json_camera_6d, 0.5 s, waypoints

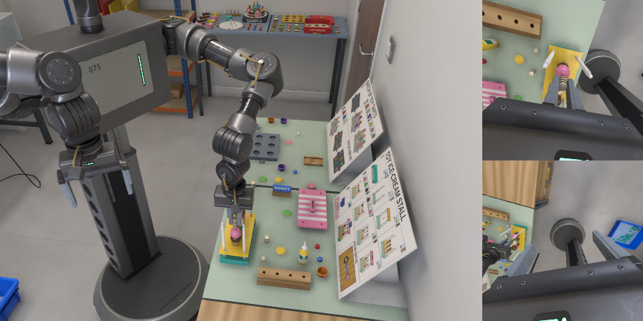R -311 76 853, 2 78 62, -94 23 -26, 110. L -18 182 1164, 2 79 62, -99 -8 13, 15. Base. Camera 1019, -2 -78 -62
{"right": {"position": [-0.311, 0.076, 0.853], "rotation": [0.341, 0.580, -0.740, -0.940, 0.225, -0.256], "gripper": 0.110}, "left": {"position": [-0.018, 0.182, 1.164], "rotation": [-0.158, 0.611, -0.775, -0.987, -0.085, 0.135], "gripper": 0.015}, "base": [0.000, 0.000, 0.000]}

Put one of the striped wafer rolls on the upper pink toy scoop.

{"right": {"position": [-0.310, 0.076, 0.853], "rotation": [0.341, 0.579, -0.740, -0.940, 0.225, -0.256], "gripper": 0.110}, "left": {"position": [-0.017, 0.197, 1.176], "rotation": [-0.158, 0.611, -0.775, -0.987, -0.085, 0.135], "gripper": 0.000}, "base": [0.000, 0.000, 0.000]}
